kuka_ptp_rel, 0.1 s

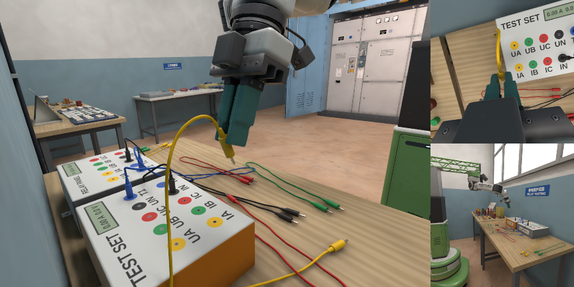R joints 58 83 -102 130 56 -77 74, 823 7 252, 37 4 -93, 5 -100 -2, 11. Torso joints 574. Base. Camera 999 238 335, -52 -80 -31, -83 56 -6

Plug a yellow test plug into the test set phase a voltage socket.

PTP_REL {A1 1.30, A2 -2.45, A3 -2.29, A4 -2.09, A5 -7.82, A6 3.45, A7 -1.06}
GRIP(0.0)
